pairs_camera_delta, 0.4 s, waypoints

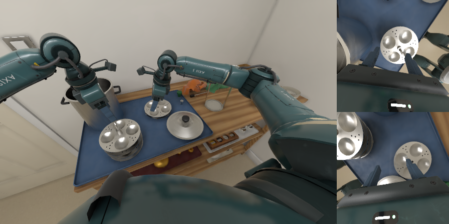R -72 -44 534, -33 64 70, -4 -75 66, 70. L -214 -2 407, 12 65 75, 59 56 -58, 70. Base. Camera 480, 0 -71 -70

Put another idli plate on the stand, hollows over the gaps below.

R: position x=+63 y=-52 z=+92 rotation rx=-0.2 ry=-11.2 rz=-22.5 | L: position x=+60 y=-47 z=+115 rotation rx=+0.4 ry=+0.0 rz=+0.0 | base forward=+0 left=+0 turn_left=+0.0
